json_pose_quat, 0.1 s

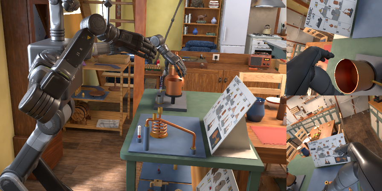R 389 -235 445, 22 83 -52, 96 -27 -1, 96, tips 15 -12 123, 21 106 124, 4 106 125, -13 107 122, -28 104 102. L 560 384 214, 24 26 -94, -72 69 0, 96, tips 14 14 122, 21 -104 125, 4 -109 124, -13 -109 120, -28 -105 102. Base. Camera 463 -1359 609, -5 95 -30, 100 6 3
{"right": {"position": [0.389, -0.235, 0.445], "rotation": [0.302, -0.695, -0.525, -0.388], "gripper": 0.096, "thumb": [0.015, -0.012, 0.123], "index": [0.021, 0.106, 0.124], "middle": [0.004, 0.106, 0.125], "ring": [-0.013, 0.107, 0.122], "little": [-0.028, 0.104, 0.102]}, "left": {"position": [0.560, 0.384, 0.214], "rotation": [0.162, -0.386, 0.905, 0.072], "gripper": 0.096, "thumb": [0.014, 0.014, 0.122], "index": [0.021, -0.104, 0.125], "middle": [0.004, -0.109, 0.124], "ring": [-0.013, -0.109, 0.120], "little": [-0.028, -0.105, 0.102]}, "base": [0.000, 0.000, 0.000]}

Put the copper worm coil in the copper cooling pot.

{"left": {"position": [0.560, 0.385, 0.224], "thumb": [0.015, 0.014, 0.121], "index": [0.021, -0.108, 0.123], "ring": [-0.012, -0.110, 0.120], "little": [-0.028, -0.107, 0.100]}}
